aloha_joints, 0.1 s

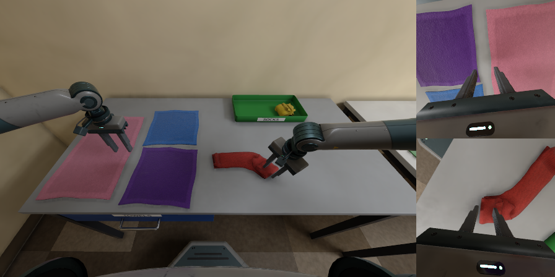R joints 91 59 -115 133 -113 66 -42, 459 -271 835, 13 8 -99, 85 50 15, 42. L joints 86 64 -93 115 85 -85 52, 528 368 902, 0 0 -100, 0 100 0, 50. Torso joints 699. Base. Head 0 49. Camera 133 0 1421, 66 0 -75, 0 -100 0
[1.499, 1.109, -1.623, 2.000, 1.489, -1.478, 0.901, 0.39, 1.584, 1.034, -2.002, 2.315, -1.978, 1.154, -0.739, 0.33, 0.699, 0.000, 0.000, 0.000, -0.001, 0.851]

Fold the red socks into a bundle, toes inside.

[1.499, 1.109, -1.623, 2.000, 1.489, -1.478, 0.901, 0.39, 1.554, 1.029, -2.007, 2.304, -2.019, 1.139, -0.729, 0.31, 0.699, 0.000, 0.000, 0.000, -0.001, 0.850]
